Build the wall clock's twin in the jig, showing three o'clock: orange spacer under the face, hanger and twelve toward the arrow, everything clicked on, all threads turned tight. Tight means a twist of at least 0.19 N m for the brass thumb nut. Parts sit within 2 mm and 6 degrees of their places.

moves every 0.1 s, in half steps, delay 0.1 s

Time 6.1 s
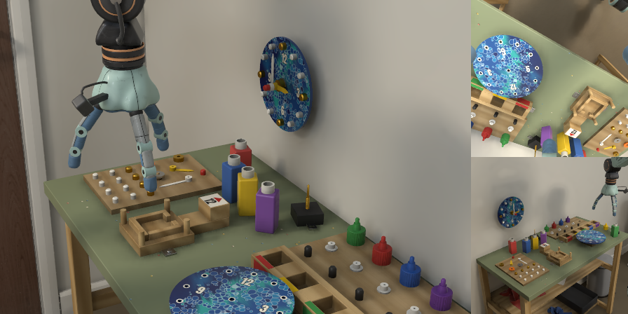C524 R461622514499600500454500589142t500418647i571541647m429541647e381526513

hold
B502502500
B507507500
B515514500
B522520500
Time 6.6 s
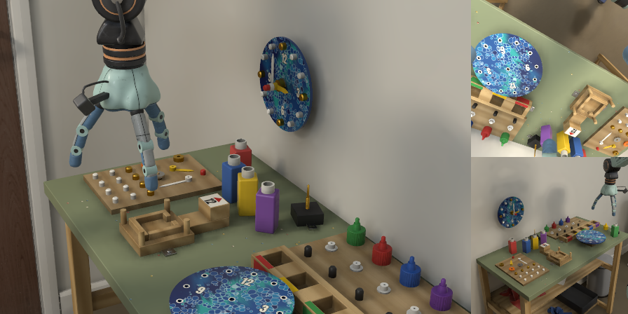C524 R462622516499600501454499589142t500418647i571541647m429541647e382526514

B529526500
B533530500
B536533500
B536534500
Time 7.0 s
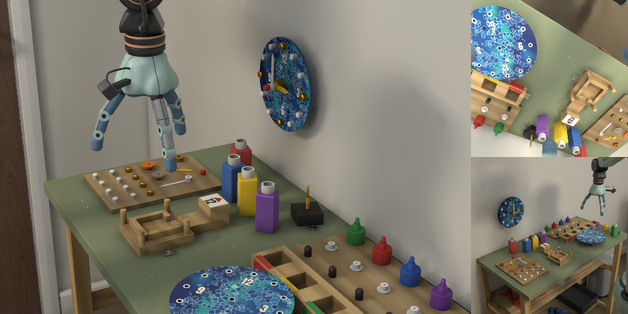C524 R468622533499600500454499589142t500418647i571541647m429541647e387526529

B536534500
B535532501
B532529501
B527524500
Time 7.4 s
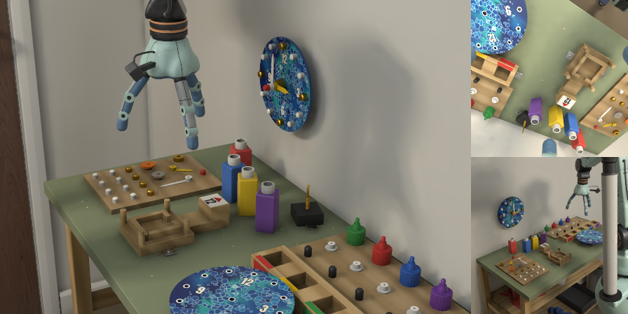C524 R475622553499600500454500589142t500418647i571541647m429541647e394526549

B521519500
B514513500
B506507500
hold
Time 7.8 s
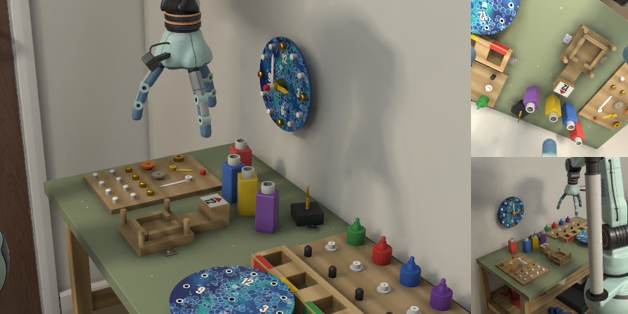C524 R479622564499600500454500589142t500418647i571541647m429541647e399526562

hold
hold
hold
hold
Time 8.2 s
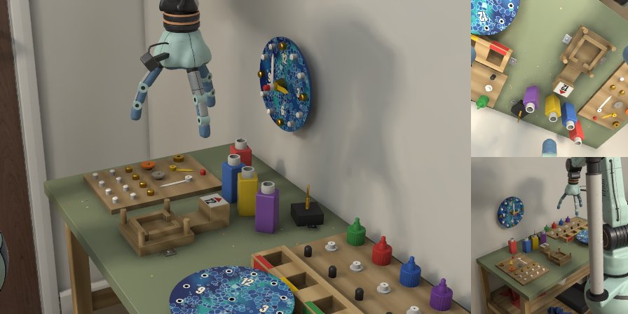C524 R478622563499600500454499589142t500418647i571541647m429541647e398526562

hold
hold
R508500507t500508500i493496500m507496500
R517500513t500512500i490494500m510494500
R528502521500504500500t500511500i491495500m509495500
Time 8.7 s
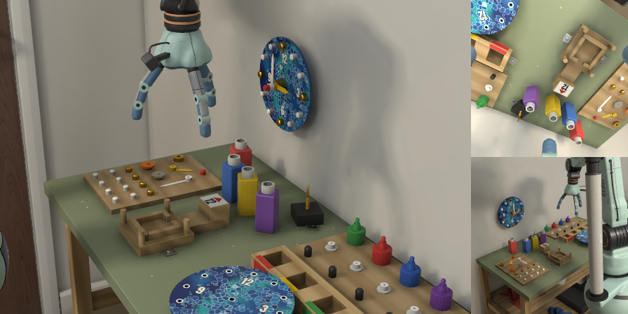C524 R479622564499600500454499589142t500419647i570541647m430541647e399526562

R536502528500510500500t500508499i491495499m509495499
R545502534500514500500t500506500i491495500m509495500
R553504541500518500500t500505500i491495500m509495500
R558506545502524499500t500506500i490494500m510494500
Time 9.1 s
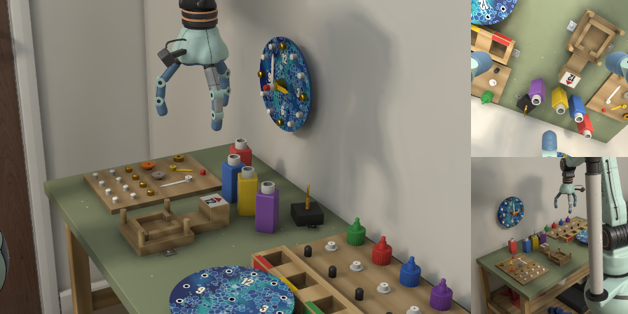C524 R487623570499600500459500591113t500434647i556532647m444532647e406529564

R561508546502526499500t500507500i490494500m510494500
R560510544499528498500t500508500i490494500m510494500
R557512544499528498500t500508500i490494500m510494500
R553512541502526499500t500508500i490494500m510494500
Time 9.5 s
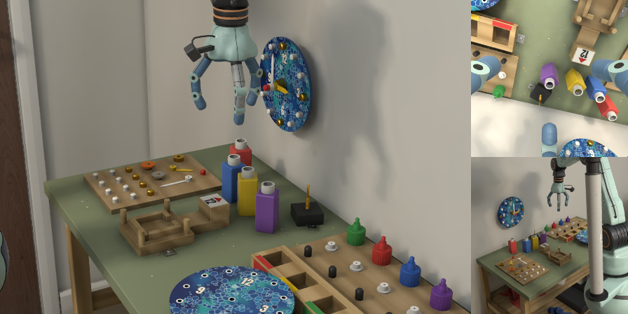C524 R500624579499600500478500597090t500442647i544525647m456525647e418535567

R552514539502528499500t500508500i490494500m510495500
R551518538502528499500t500508500i495497500m505497500
R549520539501526497500t500511500i496498500m504498500
R548522537499528498500t500512500
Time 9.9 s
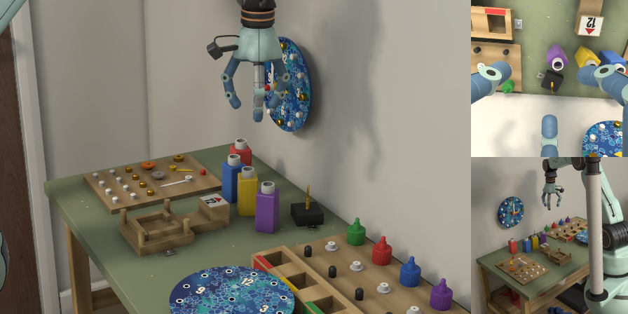C524 R511627588499600500498500600066t500453647i533519647m467519647e429543571

R548526537500528500500t500510498i485492496m515492496
R547532538502528499500t500504500i499500500m501500500
R546534536502528499500
R544538533502526499500
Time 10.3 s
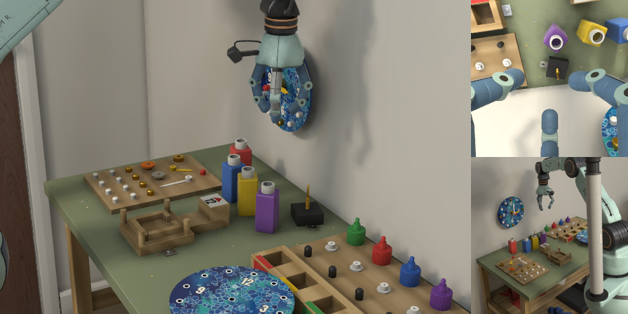C524 R522633596499600500519500598046t500465646i525515645m475515645e439554576

R543546531501526497500m497501500
R540556530499528498500
R536562528500528500500
R532570523502524499500
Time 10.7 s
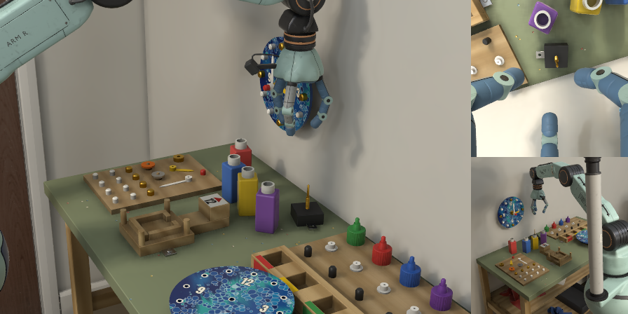C524 R530641602500600500536500593055t500464647i530518647m469518647e449568580

R525572520501522497500
R517570513501516497500
R509568508500510500500
R506560503
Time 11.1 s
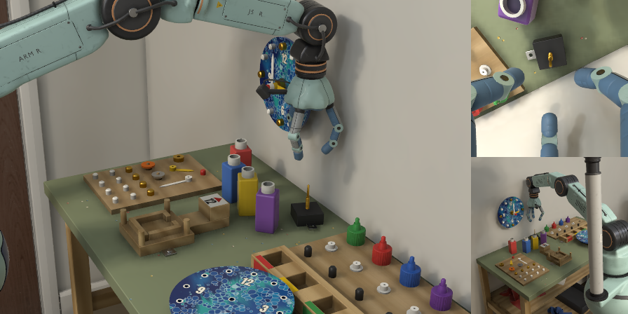C524 R537658607500600500553500585055t500464647i531518647m469518646e455581583

R504548502
R501536502
R500524500
R500512500
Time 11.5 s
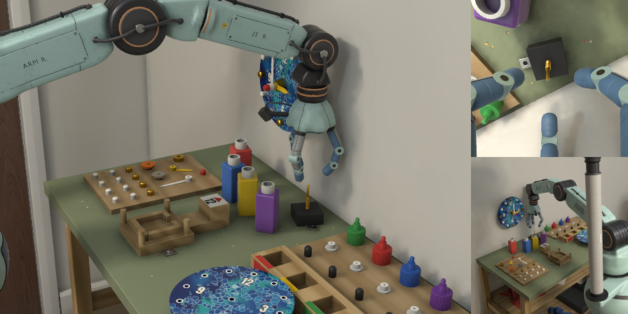C524 R538669607499600500555501583055t500464647i531518647m469518646e457587583

hold
hold
R501508497t500506500i495496500m505497500
R501520497t500512500i489493500m510494500
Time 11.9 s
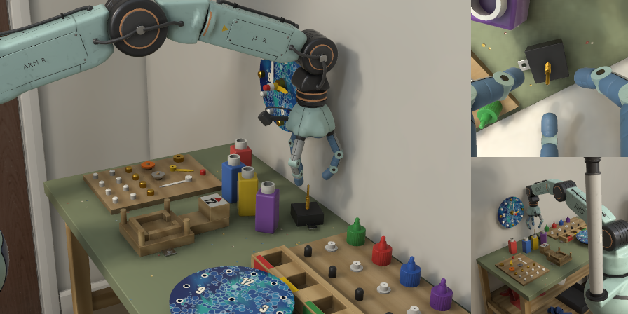C524 R538671607500600500555500584055t500464647i531518647m469518646e457588583

R501534497t500511500i490494500m510494500
R502542499t500506498i492496497m507496498
R502546499t500503500i498499500m503498500
R500544500t500507498i491495497m508496497
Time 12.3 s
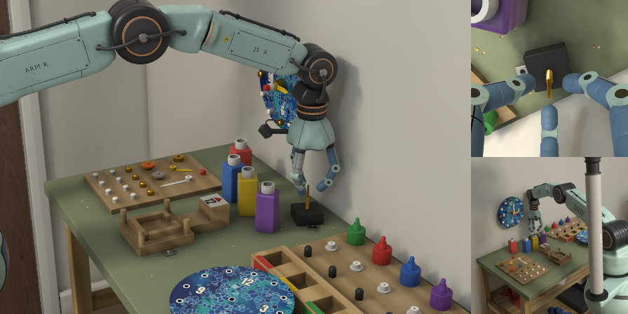C524 R538677607499600500555500584032t500476646i520512646m479512646e458591583

R500534500t500501501i501500501m500500501
R500522500t500505498i493496497m507496497
R500510500t500502501i499499502m501499502
Rt500503501
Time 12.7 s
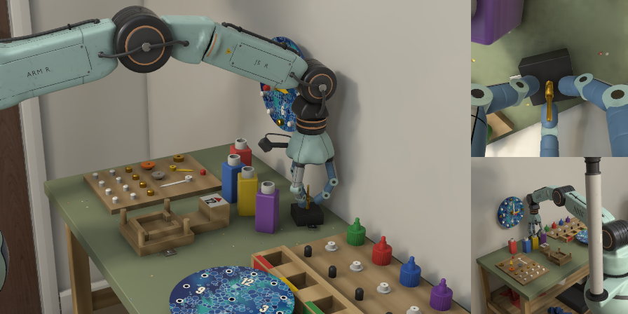C524 R538685607499600500555500584020t500481645i515509645m484509645e459595584

Rt500502502i499499502m501500502
Rt500504500i496498500m504498500
Rt500505500i495497500m505497500
Rt500506500i495497500m505497500
